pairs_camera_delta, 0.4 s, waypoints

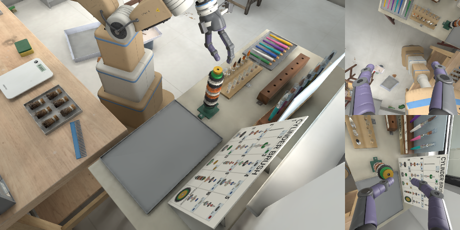R 160 -181 714, 39 75 53, 48 33 -81, 38, tips 0 -28 146, 0 27 147. L 196 -724 785, -1 55 84, -37 77 -51, 126, tips 0 75 146, 0 -74 147. Base. Camera 804, 1 -55 -83

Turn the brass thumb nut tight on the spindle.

R: position x=+2 y=+6 z=+1 rotation rx=-13.2 ry=-38.8 rz=-22.1 thumb thumb_x=+0 thumb_y=+0 thumb_z=+0 index index_x=+0 index_y=+0 index_z=+0 | L: position x=+0 y=+0 z=+0 rotation rx=-0.1 ry=+0.0 rz=+0.0 | base forward=+0 left=+0 turn_left=+0.0
